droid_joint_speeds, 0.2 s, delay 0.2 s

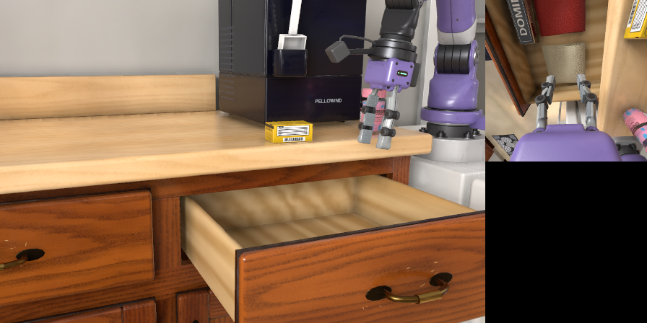R joints -33 25 98 9 49 28, 328 175 938, 17 -1 -99, -5 -100 0, 37. Camera 785 763 1061, -37 -90 -22, -93 38 0

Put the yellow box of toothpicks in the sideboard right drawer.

[0.47, -0.02, -0.46, -0.03, 0.45, -0.40, 0.02]
